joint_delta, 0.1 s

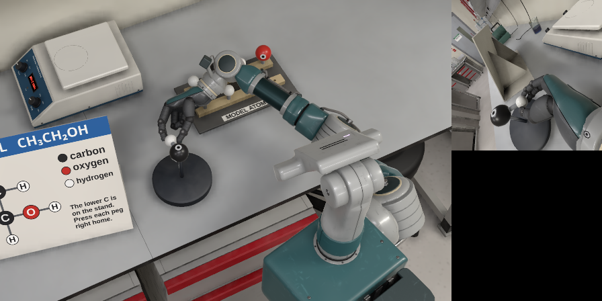R joints 53 24 -37 60 103 -79 13, 602 -15 111, -60 70 -39, 80 55 -24, 18, tips 16 31 124, 25 67 126, 7 62 126, -10 43 56, -22 42 51. Torso joints 742. Camera -275 477 1528, 45 -33 -83, -61 -79 -1

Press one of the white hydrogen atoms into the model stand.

R482515503551501505525484t503527489i497483494m499485493r500500500l500500500
